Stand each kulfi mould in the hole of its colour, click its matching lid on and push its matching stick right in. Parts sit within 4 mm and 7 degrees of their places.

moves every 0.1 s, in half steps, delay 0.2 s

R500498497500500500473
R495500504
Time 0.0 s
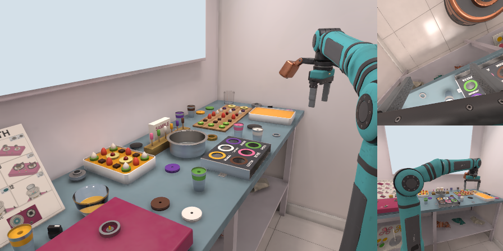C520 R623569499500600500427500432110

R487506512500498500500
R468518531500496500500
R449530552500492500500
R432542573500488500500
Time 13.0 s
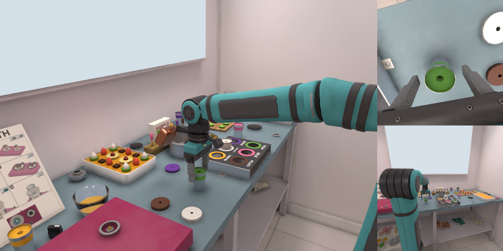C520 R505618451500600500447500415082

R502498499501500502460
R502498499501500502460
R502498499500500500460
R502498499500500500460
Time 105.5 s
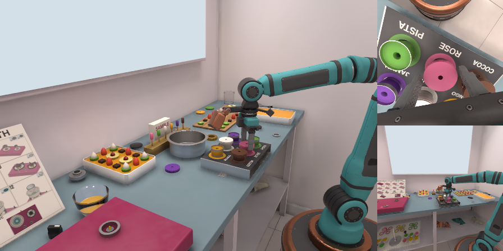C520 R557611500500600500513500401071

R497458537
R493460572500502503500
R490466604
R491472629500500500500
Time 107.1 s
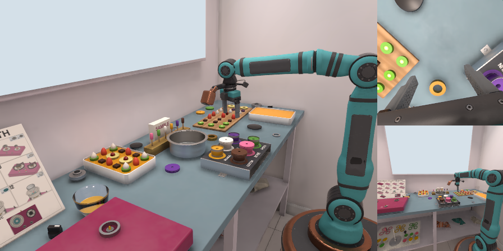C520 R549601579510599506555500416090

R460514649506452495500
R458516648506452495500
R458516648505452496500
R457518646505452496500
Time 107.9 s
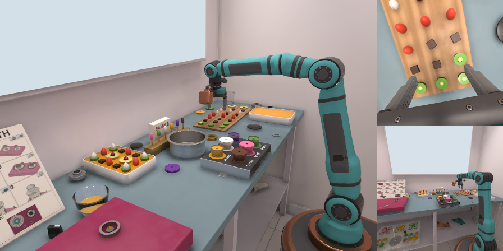C520 R535607627508598516590500457090

R454520643504454499500
R454522643506456501500
R454522643504456499500
R456524642503460500500
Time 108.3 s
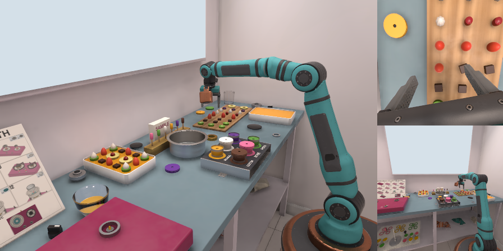C520 R528611650504598519598500482090

R456528639500464500500
R463536622496478501500
R469542600491492502500
R481542569491504502500
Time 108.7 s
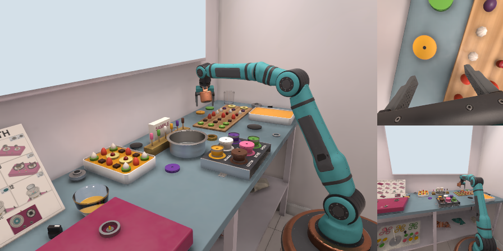C520 R522615670501598519600500499090

R489536543493508500500
R497522520
R500510507497504500500
hold
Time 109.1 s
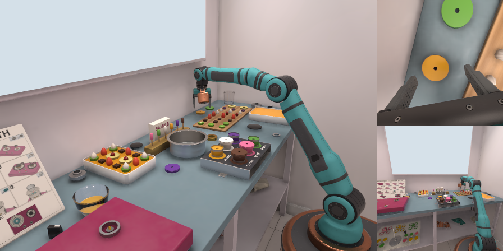C520 R519621679501599514600500497090

hold
hold
hold
hold
hold
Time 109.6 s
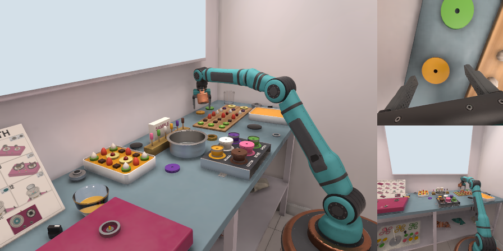C520 R519622680501599514600500496090

R500496497
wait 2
R499504498
R500512500
R501526502
R502536503
R502536503
R500528503
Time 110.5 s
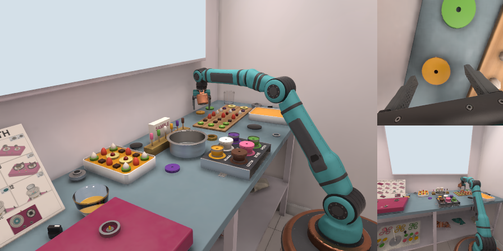C520 R519625680501599514600500496090

hold
R502506499
R502500499
R502498499501500502460
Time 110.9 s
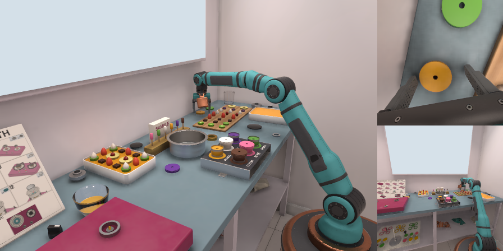C520 R519629681501599514600500496090

R502496499501500502460
R502496499500500500460
R502496499500500500460
R500498500500500500490
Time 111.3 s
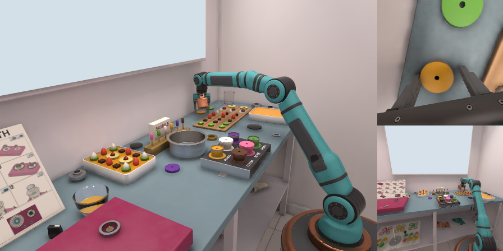C520 R519629681500599514600500496060

R500498497500500500490
R500496497500500500490
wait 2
R502498499
hold
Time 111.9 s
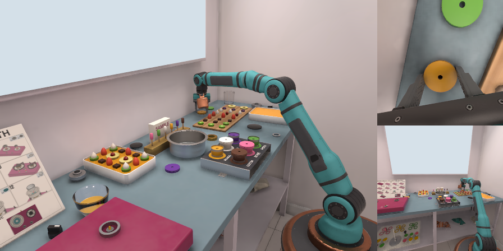C520 R519629681501599514600500496060

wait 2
R500484497
R502468493
R509442478506502501500
R520424460510504500500
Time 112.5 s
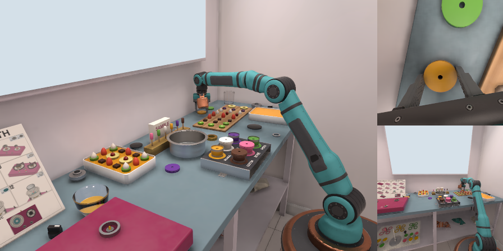C520 R519628680501599514600500496060

R534412435513508500500
R544412415512508499500
R549422394509508498500
R550434379504506499500
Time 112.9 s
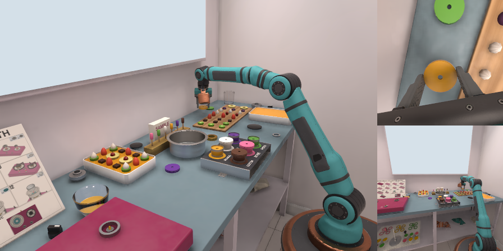C520 R523616672501598519600500493060

R551444368500504500500
R551452363497504500500
R551456360494502499500
R550458359493502500500
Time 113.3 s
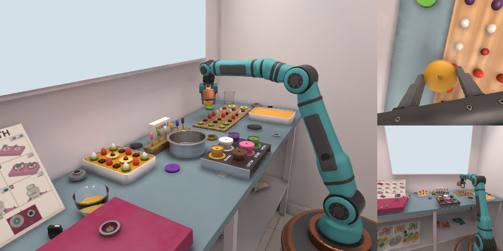C520 R531606652502598521599500490060

R550460359493502500500
R549462357491502502500
R549464357491502502500
R549464357491500502500
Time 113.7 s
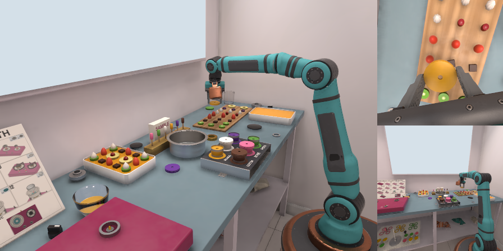C520 R539599626502598518599500489060

R549464357491500502500
R549464357490500500500
R549466357490500500500
R549466357
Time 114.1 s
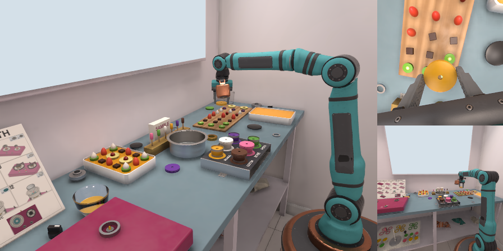C520 R546594603501599513599500488060

R550466356493500500500
R550466356493500500500
R550466356493498500500
R550468359493496500500
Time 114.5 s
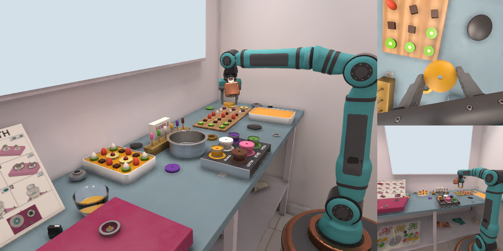C520 R553589583501599510599500488060

R551470358496494501500
R550474359497494500500
R534486361503490500500
R511502363507488500500
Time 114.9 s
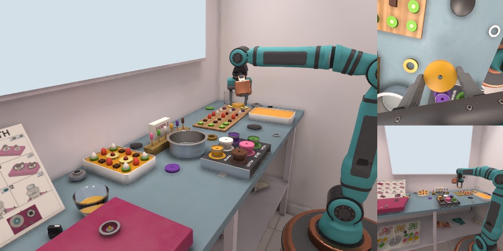C520 R560585559501600508600500491060

R479518367507488500500
R452530371
R433538375503496500500
R421544379
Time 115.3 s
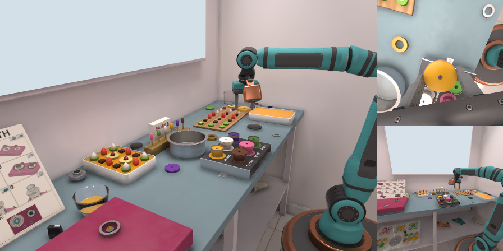C520 R559587538501599513600500497060

R415546381
R409546383
R408546386
R408548386500500500500
